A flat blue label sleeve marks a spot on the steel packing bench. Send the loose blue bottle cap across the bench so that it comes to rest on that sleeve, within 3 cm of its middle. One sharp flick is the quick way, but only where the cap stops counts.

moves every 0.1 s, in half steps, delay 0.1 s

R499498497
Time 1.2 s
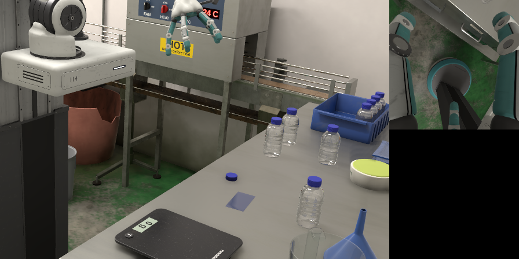C521 R513584667534590473423510437158t500410647i585472647m553573647r447573647l415472647e433473620

R504506482496500494500t500504500i496501500m498497500r502497500l504501500
R513516457491500487500t500507500i493502500m496494500r504494500l507502500
R522524433486502483500t500510500i491503500m494492500r506492500l509503500
R527530418483502479500t500510500i491503500m494492500r506492500l509503500
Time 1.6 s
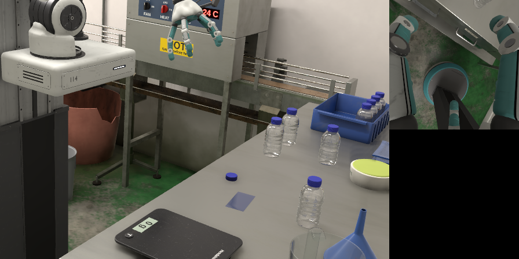C521 R516588657543584466424513437145t500419647i577475647m547565647r453565647l423475647e434473620

R527534411485500480500t500508500i490503500m494492500r506492500l510503500
R528534410486502483500t500506500i490503500m494492500r506492500l510503500
R528534410490502484500t500505500i490504500m494491500r506491500l510504500
R526534409491500487500t500506500i490504500m494491500r506491500l510504500
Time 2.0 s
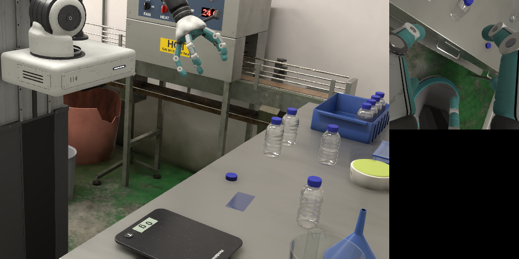C521 R522595639551575459425516436126t500427647i566478647m541556647r459556647l434478647e437474619

R527534407493502490500t500507500i491503500m494492500r506492500l509503500
R527534407495502491500t500507500i496501500m498497500r502497500l504501500
R526534409497502492500t500508500i497501500m498497500r502497500l503501500
R526534409499500493500t500497500i498501500l502501500
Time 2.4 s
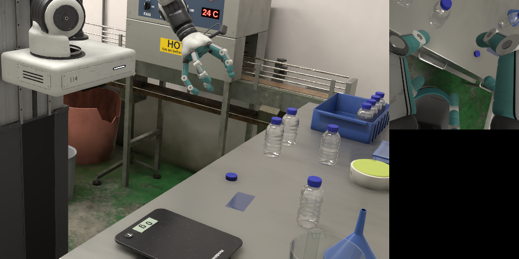C521 R529603619555570455425518436109t500436647i559481647m537550647r463550647l441481647e443475618

R527532407498500495500t500497500i496501500m498497500r502497500l504501500
R527532407499502497500t500500499i499500500m499499500r501499500l501500500
R526532409t500507500
R526534409502502496500t500503500i498501500m499499500r501499500l502501500
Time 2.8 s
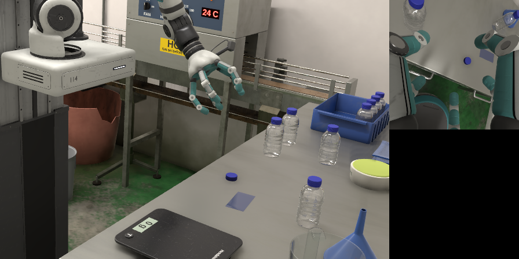C521 R535610599556569455425519437106t500436647i557482647m535548647r465548647l443482647e452478613

R526538411t500501500
R525542412501500498500t500502500i501500500m500501500r500501500l499500500
R521546415
R520554419502500501500
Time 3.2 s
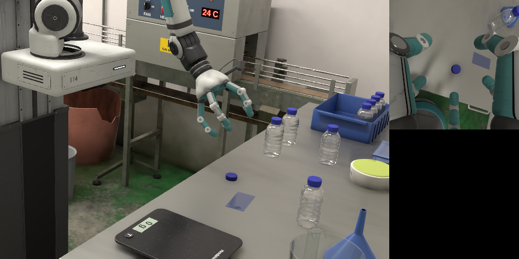C521 R541621578557569455425521437104t500440647i557482647m535548647r465548647l443482647e464483606

R517556429504498502500
R515552439
R510540454502500501500
R505526469502500501500
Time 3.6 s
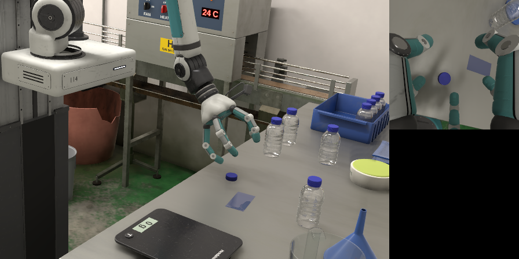C521 R545632566556571457425521437104t500440647i557482647m535549647r465549647l443482647e475491597

R501512483
hold
hold
R498498499
hold
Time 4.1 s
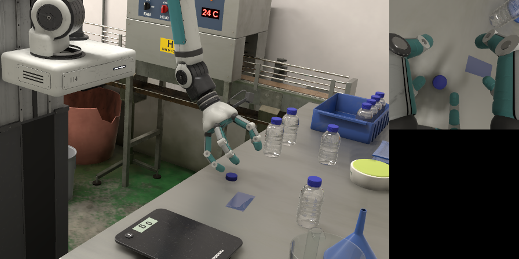C521 R545634564556571457425521437104t500440647i557482647m535549647r465549647l443482647e477493595

hold
R496496498
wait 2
R496502498
R495518496t500504500i497501500m498497500r502497500l503501500
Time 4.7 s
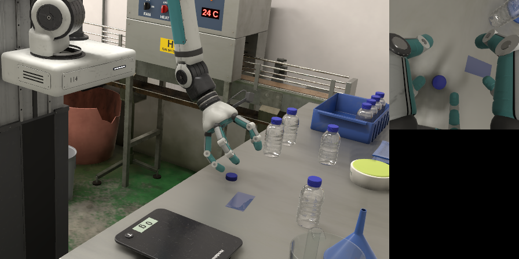C521 R545634564556571457425521437104t500440647i557482647m535549647r465549647l443482647e477493595

R496534494501500498500t500507500i493502500m496494500r504494500l507502500
R498538495t500510500i490503500m494492500r506492500l510503500
R497532497t500510500i489503500m494491500r506491500l511503500
R496522498t500511500i489503500m494491500r506491500l511503500
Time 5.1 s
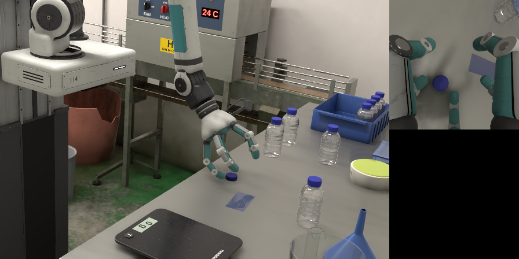C521 R545641563557571458425522437085t500450647i548484647m530541647r471541647l452484647e483499594

R496514498t500511500i489504500m493490500r507490500l511504500
R496510498t500511500i489504500m493490500r505491500l510505500
Rt500502499i497501499m498497499r500497499l502502499
R498502499t500503499i497501499m498497499r500497500l502502500
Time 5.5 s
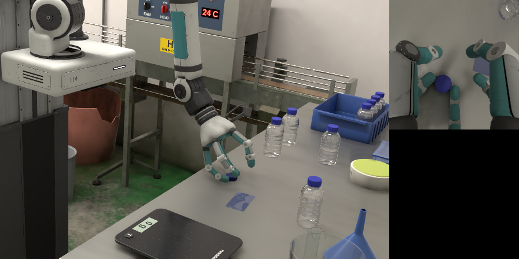C521 R544643563556571458425522437060t500462647i537488647m523531647r480531646l465487646e484500593

Rt500503499i497501499m498498499r500498500l501502500
Rt500503500
hold
Rm500499500
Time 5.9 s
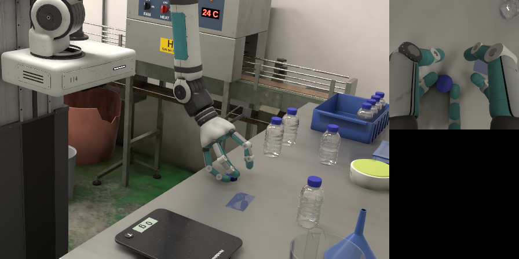C521 R544644563557571458425522437056t500464646i534489646m521529646r480530646l467488646e484500593

R499498497
R500490491
R500478480497502497500
R502464461496506494500
R505456441496510494500
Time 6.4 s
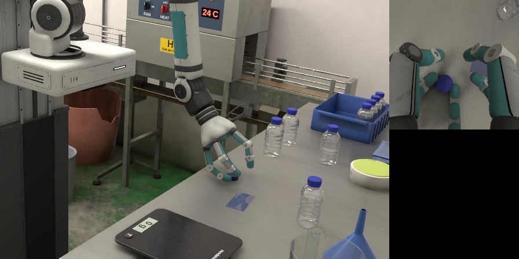C521 R545640559557569455425523438056t500464646i534489646m521529646r480530646l466488646e482498591

R508468420497516497500
R509490407498518499500
R507508413500516500500
R505518426502514501500
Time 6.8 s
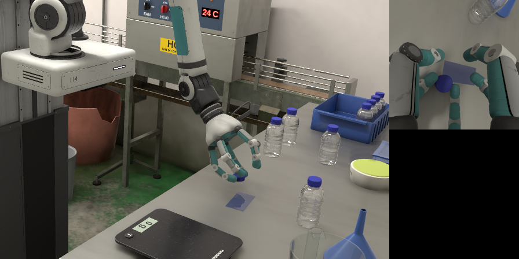C521 R547636542553568449419523446056t500464646i534489646m521529646r480530646l466488646e480499583

R501526450501510503500
R498528471501506503500
R498520486
R497512492
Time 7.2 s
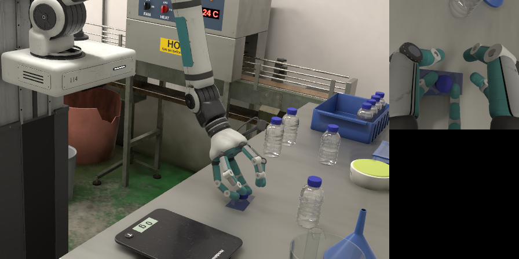C521 R547643532548569447415522452056t500464646i534489646m521529646r480530646l466488646e483504579

R498504495
hold
Rt500501500r500498500l501501500
hold
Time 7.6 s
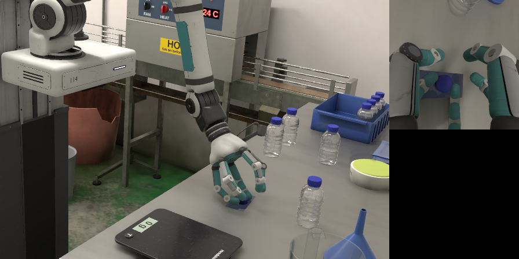C521 R548643532548569446415522452056t500464646i534489646m521529646r480530646l466488646e484504578

Ri499500500m499500500
Rm499499500
R497498501r500498500l502502500
Rt500501500
Rl502502499
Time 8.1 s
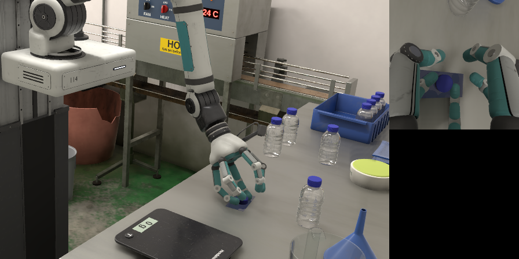C521 R548643532548569446415522452054t500465646i533489646m520528646r480530647l467488647e484504578

Ri499500500r500497499
Ri500500501r499498500l500501500
hold
Rt500499500l499502500
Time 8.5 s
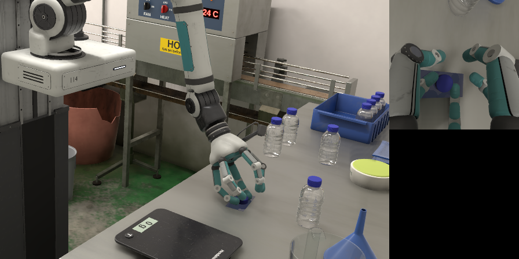C521 R548643532548569446415522452054t500466646i533489647m520528646r480530647l467488647e484504578

Rr499497500
Rl500503500
Rl501503500
Rt500498501i502500500m501502501r498499500l499503500
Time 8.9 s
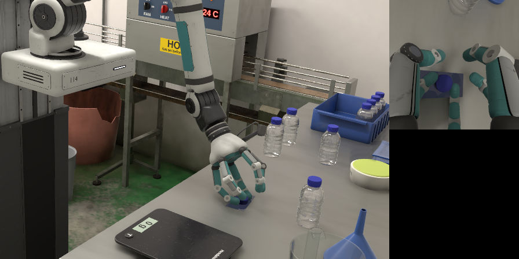C521 R548643532548569446415522452054t500465646i533489647m520528646r480529647l466488647e484504578

R496496500t500495500i505499499m503504500r495502499l495501499
R496492500t500492500i508498500m505507500r492505499l491500499
R498486499t500490500i510497500m506509500r490509499l487498499
R498480499t500489500i511496500m507509500r490512499l484497499
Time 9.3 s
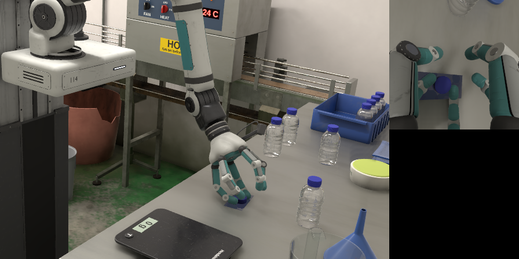C521 R547642532548569446415522452070t500457647i540487647m525534646r473534646l458488646e483503578

R495464502t500489500i511496500m507510500r493512500l488495500
R490448508t500489500i511496500m507510500r496509500l491495500
R480430519t500490500i510497500m507509500r497507501l494496501
R471418529
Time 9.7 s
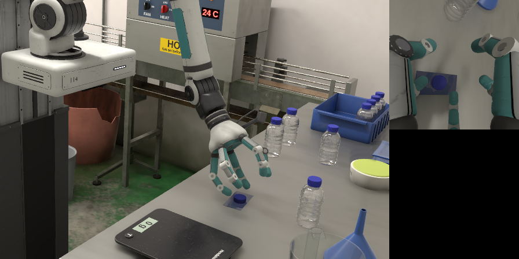C521 R545629535549569446415522452100t500442647i554482647m534547647r466547647l445482646e476495582

R464420536
R463428538500502500500m501501500
R469446530
R480466519
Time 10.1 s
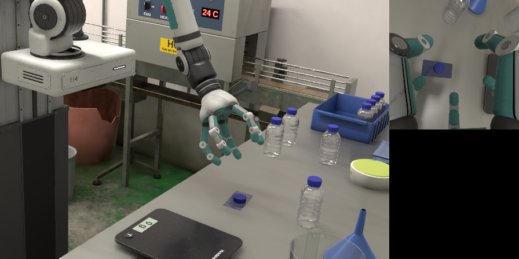C521 R538615543548569446415522452103t500440647i556482647m535548646r465548647l444482647e462483590

R490484507
R496494500
hold
hold
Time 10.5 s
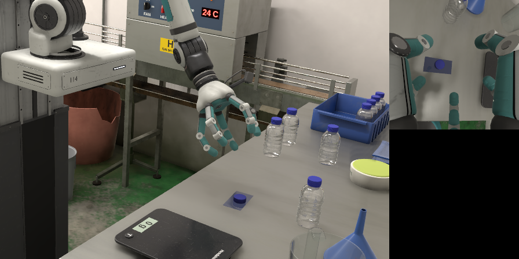C521 R537614543548569446415522453104t500440647i556482647m535548646r465548647l444482647e460482591

hold
hold
hold
hold
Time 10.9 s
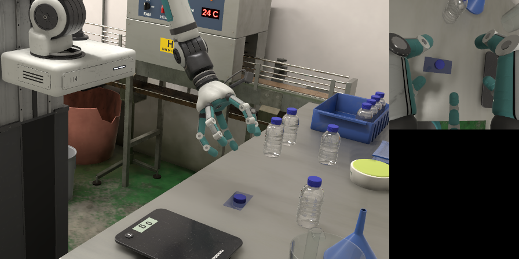C521 R537614543548569446415522453104t500440647i556482647m535548646r465548647l444482647e460482591

hold
hold
hold
hold
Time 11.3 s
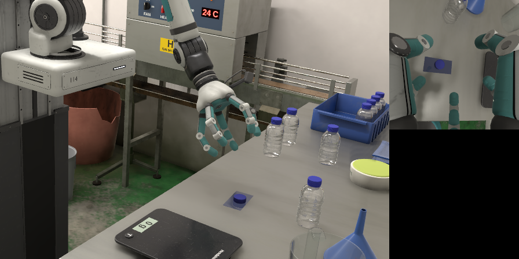C521 R537614543548569446415522453104t500440647i556482647m535548646r465548647l444482647e460482591

done
